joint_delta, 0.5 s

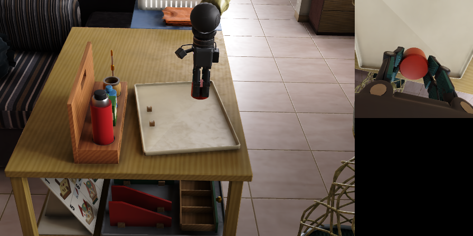R joints 113 35 60 115 101 68 63, 649 -75 109, 0 1 -100, 17 -98 -1, 54. Torso joints 590. Camera 502 1185 838, 14 -82 -56, -98 -19 3

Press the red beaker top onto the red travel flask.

R539453563415593575457493 T501
